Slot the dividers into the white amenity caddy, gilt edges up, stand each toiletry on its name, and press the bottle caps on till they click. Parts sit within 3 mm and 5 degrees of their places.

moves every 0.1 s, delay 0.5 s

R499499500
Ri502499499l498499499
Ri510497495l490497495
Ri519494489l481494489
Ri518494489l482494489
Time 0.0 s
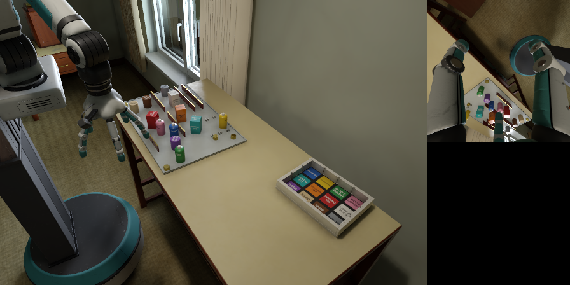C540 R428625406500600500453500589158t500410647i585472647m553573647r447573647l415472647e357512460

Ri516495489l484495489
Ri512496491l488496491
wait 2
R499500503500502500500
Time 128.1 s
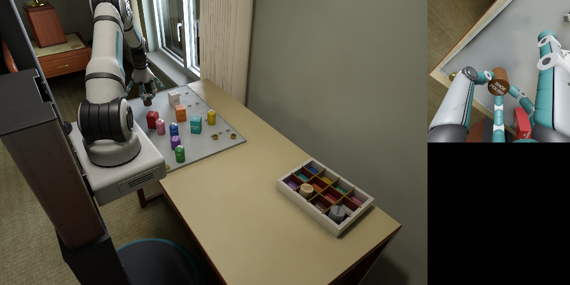C540 R415679558500600500549500413036t500474646i599468640m515521646r485521647l401468640e422557475

R547493454500510500500i496501502l505502503
R548497454499511500500i496501502
R548499454499511500500
R548500454499512499500
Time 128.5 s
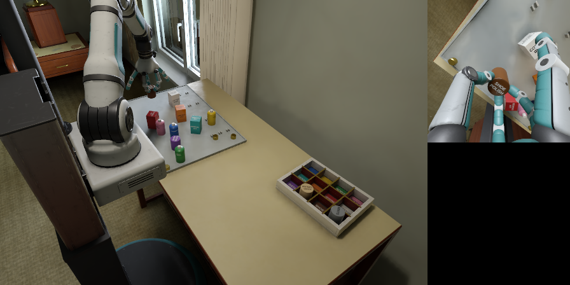C540 R425663548499600500543501410036t500474646i595469642m515521646r485521646l403468641e426544464

R548500453499512499500
R548500453500512499500
R548500454500513499500
R548500454499514500500
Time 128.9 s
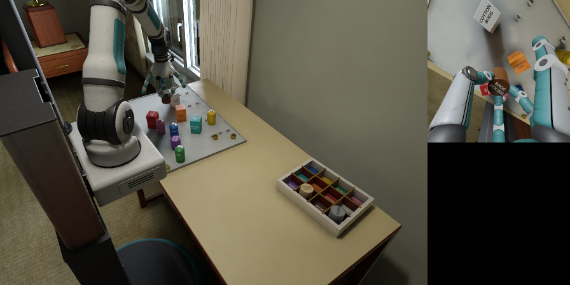C540 R449660526499600501527501404036t500474646i590471645m515521646r485521646l409470644e436532448

R548500454499514500500
R549500454500513499500
R549501453500514499500
R548500453499514499500
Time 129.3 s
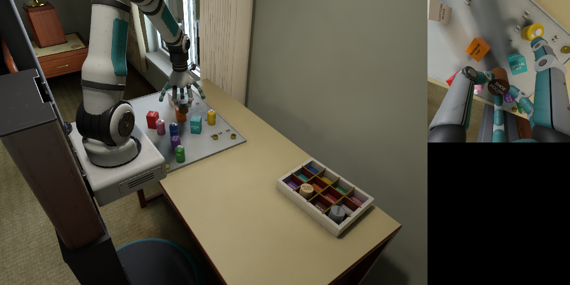C540 R467660509499600501511501401036t500474646i589471645m515521646r485521646l409470645e441528440

R548500454499514499500
R549500455499514499500
R549500454499514499500
R549500454499514499500
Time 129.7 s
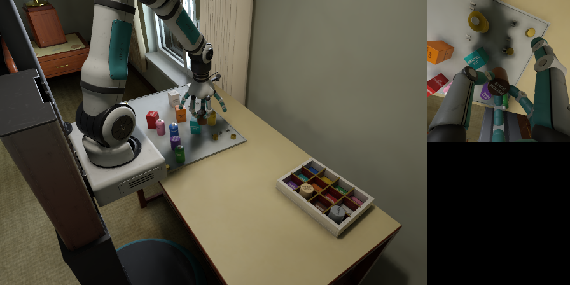C540 R489661489499600501490501400036t500474646i589471645m515521646r485521646l409470645e447526431

R549501453500514499500
R549501454500513499500
R549500454499513499500
R549500454499513500500
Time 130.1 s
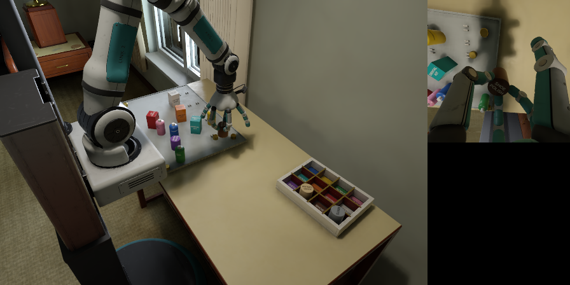C540 R510661470499600501469500405036t500474646i589471645m515521646r485521646l409470645e454526425

R550500453499512500500
R550500454499512499500
R549500454499512499500
R549501454500511499500
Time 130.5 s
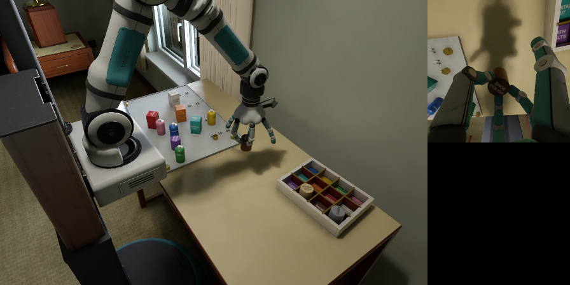C540 R531662450500600501451501413036t500474646i589471645m515521646r485521646l409470645e463528420

R548501454500510499500
R548501454499509499500
R546501457499509499500
R542503460499508499500
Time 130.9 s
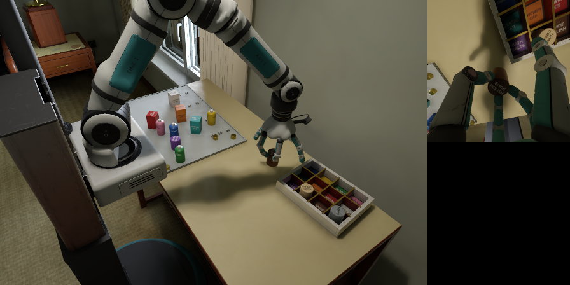C540 R552662431499600501435500424036t500474646i589471645m515521646r485521646l409470645e475533414

R532504469500505499500
R521505479
R510505490
R503505497
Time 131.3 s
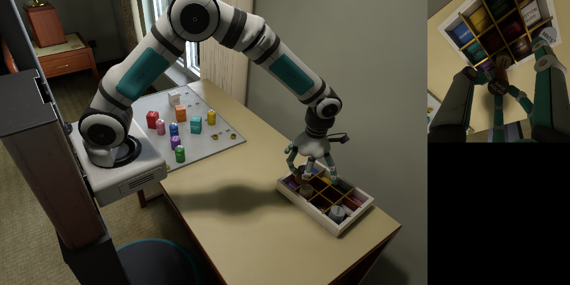C540 R576663409500600501423500436036t500474646i589471645m515521646r485521646l409470645e491545405

R500503500m492487493r510487492l501500500
R498502501
hold
R499499500l501501500
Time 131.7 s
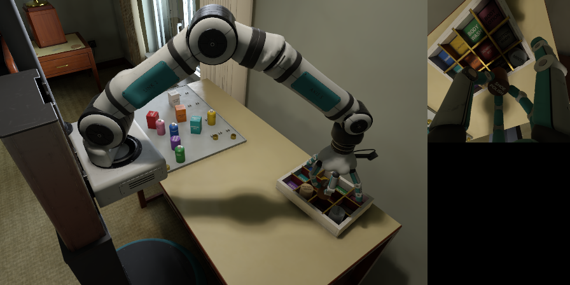C540 R586665399500600501421500439036t500474646i589471645m515521646r485521646l409470645e497552401

hold
hold
hold
hold
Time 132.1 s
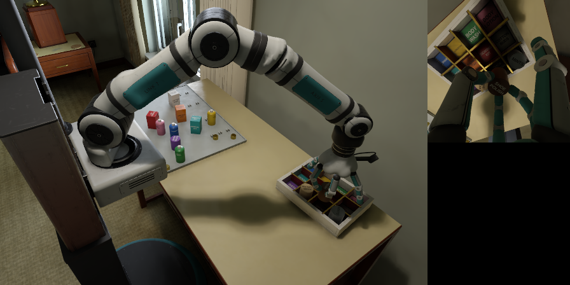C540 R587667399500600501421501439035t500474646i589471645m516521646r485521646l410471645e498553401

R498499501
R497499502
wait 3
R498507500499500501500
R497515500
R497521501
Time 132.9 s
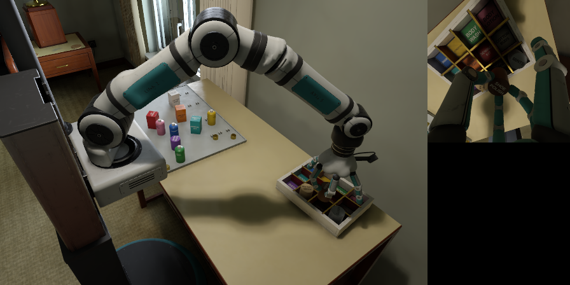C540 R587667400500600501421501439035t500474646i589471645m516521646r485521646l411471645e498553401

R498521500
R498520500
R499515500
R499510500
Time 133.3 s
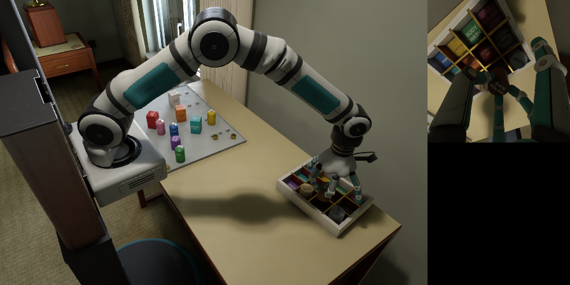C540 R586670400499600500421499439035t500474646i589471645m516521646r485521646l411471645e499555401

R499505500
R499501500
hold
hold
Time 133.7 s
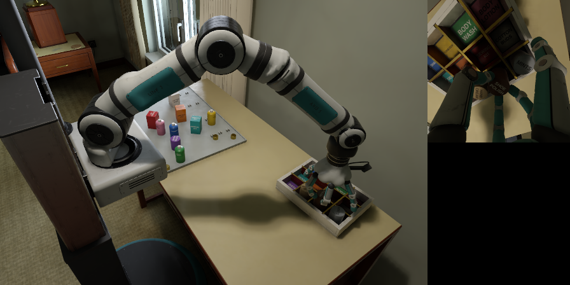C540 R586678400499600500421499439035t500474646i589471645m516521646r485521646l411471645e502558401

R499500499
R499502499
R499503499m490487493r508486493
R499502500
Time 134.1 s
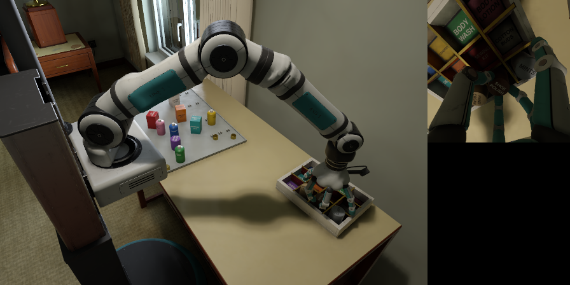C540 R586681400499600500421499439035t500474646i589471645m516521646r485521646l411471645e503559401

hold
hold
Rt500508497m496493497r505493497
R499499500t500499500m500499500r501500500
Rm501500500r500501500
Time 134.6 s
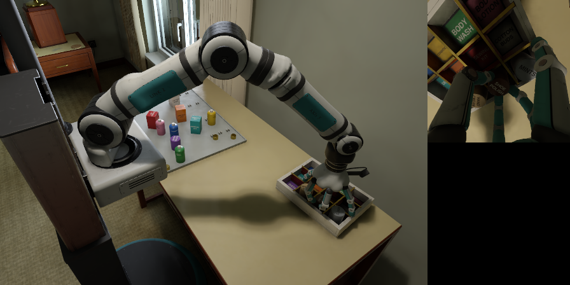C540 R586682400499600500421499439035t500474646i589471645m515521646r485520646l411471645e503560401

Rm500501500
Rt500500499m500501499r499501499
R499498500t500499500i502500499m501501500l498499499
R499492500t500495500i503499499m503504500r496504500l497499499
R497484501t500491500i512496493m505507500r495507500l487496493
R488477506500495500500t500492500i513496492m505507500r495507500l484495491
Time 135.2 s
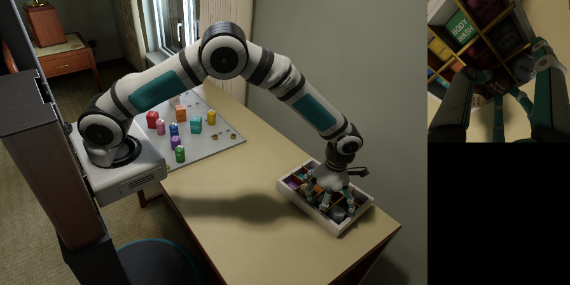C540 R586682400499600500421499439039t500472646i589471645m516522647r484522647l411471645e503560401

R477474513500489500500i516495489r497505500l485495490
R462478523500476500500i512496491l489496491
R450485531500464500500i509497493l495498496
R445492534500457500500i505498495
R445496534500453500500
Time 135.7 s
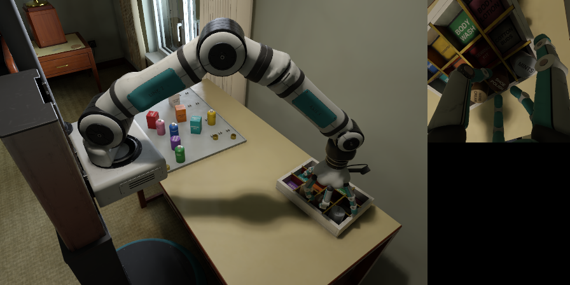C540 R584677401499600500422499437054t500464646i599468640m520528646r479528646l400468640e500556402

R448498532500451501500l496499496
R450498530501450501500i504499496l497499497
R452499529501450501500i504499496
R454499528500450501500
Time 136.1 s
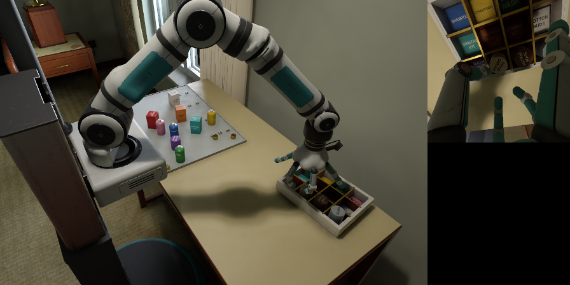C540 R568670411500600499453500412059t500462646i611464631m522530647r478530646l392465634e491545405

R455499527500450501500i504499496
R455499527501451501500i504499496
R456499527501451500500
R456499527501450500500
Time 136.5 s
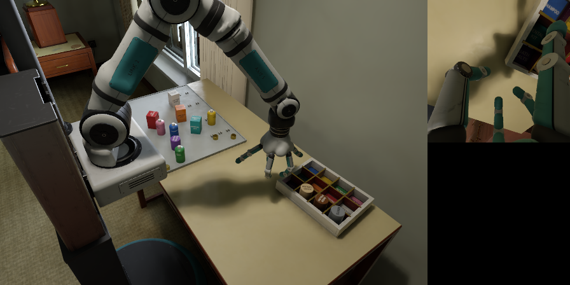C540 R545670424501600500525500403059t500462646i610464632m522530647r478530646l388464630e477534411

R456498526500450501500
R456498526500450501500
R455499527500450501500
R454499528501451501500
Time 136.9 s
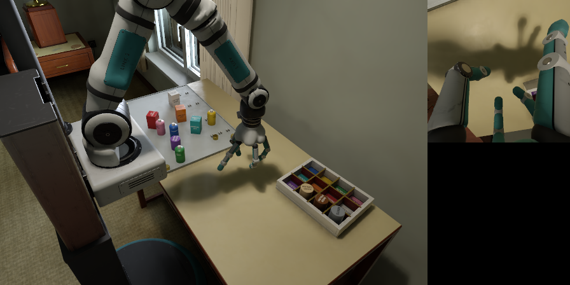C540 R526670436501600500584499446059t500462646i610465632m522530647r478530646l388464629e466528415

R452499529501451501500
R451499530500450501500
R448499532500451501500
R447499533501453501500
